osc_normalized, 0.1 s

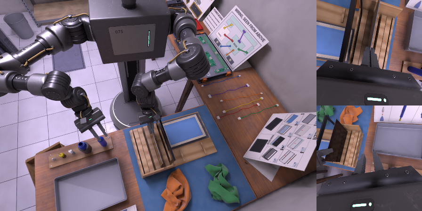R 536 -216 244, 57 30 -77, 46 -89 0, 22. L 523 20 145, 53 5 -85, 10 -100 0, 1. Base. Camera 798 -79 977, -44 18 -88, 23 97 8

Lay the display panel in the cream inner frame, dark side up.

[0.000, 0.000, 0.000, 0.000, 0.000, 0.000, 0.60, -0.003, -0.003, 0.023, 0.000, 0.000, 0.000, 1.00, 0.000, 0.000, 0.000]
